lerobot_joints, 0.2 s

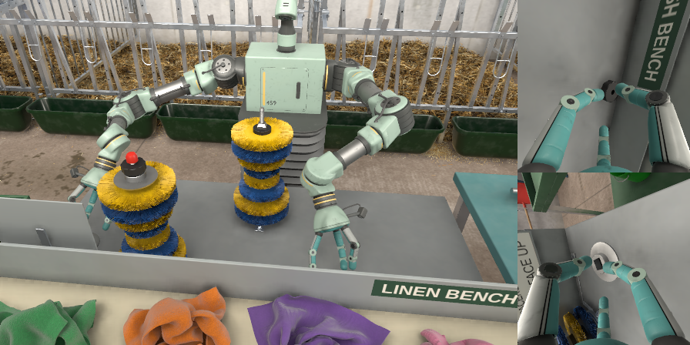R joints 45 68 -44 93 -155 69 49, 603 -546 51, 68 -24 -70, -47 58 -66, 56, tips 0 -28 147, 7 4 147, -62 36 147. L joints 96 20 -116 81 -154 83 102, 710 186 56, 65 31 -70, 40 64 66, 59, tips 0 28 147, 7 -4 147, -66 -38 147. Torso joints 193. Base. Camera 1411 49 807, -82 -9 -57, -11 99 0
{"right_j1.pos": 45.5, "right_j2.pos": 68.2, "right_j3.pos": -44.0, "right_j4.pos": 93.2, "right_j5.pos": -154.6, "right_j6.pos": 69.0, "right_j7.pos": 49.4, "right_grip.pos": 39, "right_thumb_x.pos": 0.0, "right_thumb_y.pos": -28.3, "right_thumb_z.pos": 146.8, "right_index_x.pos": 6.6, "right_index_y.pos": 3.6, "right_index_z.pos": 146.6, "right_middle_x.pos": -62.4, "right_middle_y.pos": 36.3, "right_middle_z.pos": 146.7, "left_j1.pos": 96.0, "left_j2.pos": 20.3, "left_j3.pos": -115.6, "left_j4.pos": 81.5, "left_j5.pos": -153.8, "left_j6.pos": 83.4, "left_j7.pos": 102.0, "left_grip.pos": 42, "left_thumb_x.pos": 0.0, "left_thumb_y.pos": 28.2, "left_thumb_z.pos": 146.9, "left_index_x.pos": 7.2, "left_index_y.pos": -4.1, "left_index_z.pos": 146.8, "left_middle_x.pos": -66.3, "left_middle_y.pos": -38.2, "left_middle_z.pos": 146.7, "t1.pos": 193.0, "forward.pos": 0.0, "left.pos": 0.0, "turn_left.pos": 0.0}

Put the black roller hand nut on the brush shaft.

{"right_j1.pos": 48.1, "right_j2.pos": 62.9, "right_j3.pos": -44.2, "right_j4.pos": 83.1, "right_j5.pos": -153.1, "right_j6.pos": 65.6, "right_j7.pos": 44.6, "right_grip.pos": 39, "right_thumb_x.pos": 0.0, "right_thumb_y.pos": -28.4, "right_thumb_z.pos": 146.5, "right_index_x.pos": 6.7, "right_index_y.pos": 3.6, "right_index_z.pos": 146.7, "right_middle_x.pos": -62.7, "right_middle_y.pos": 36.5, "right_middle_z.pos": 146.7, "left_j1.pos": 96.0, "left_j2.pos": 20.3, "left_j3.pos": -115.6, "left_j4.pos": 81.5, "left_j5.pos": -153.8, "left_j6.pos": 83.4, "left_j7.pos": 102.0, "left_grip.pos": 42, "left_thumb_x.pos": 0.0, "left_thumb_y.pos": 28.1, "left_thumb_z.pos": 146.9, "left_index_x.pos": 7.4, "left_index_y.pos": -3.5, "left_index_z.pos": 146.4, "left_middle_x.pos": -66.3, "left_middle_y.pos": -38.1, "left_middle_z.pos": 146.8, "t1.pos": 193.0, "forward.pos": 0.0, "left.pos": 0.1, "turn_left.pos": 0.0}
